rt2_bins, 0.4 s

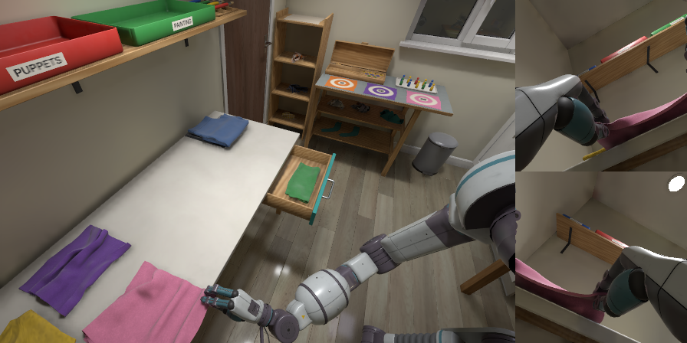R 685 113 842, 97 10 -21, 21 -2 98, 0, tips 22 45 154, 31 63 155, 7 65 155. L 685 331 842, 97 -12 -21, -21 -1 -98, 5, tips 22 -47 153, 31 -65 156, 6 -80 151. Base. Camera 462 324 1649, 26 -68 -68, -92 -39 4

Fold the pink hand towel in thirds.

0 138 124 173 128 138 128 255 128 128 128 128 128 128 128 128 128 139 125 172 129 138 128 255 128 128 128 128 128 128 128 128 128 128 128 128
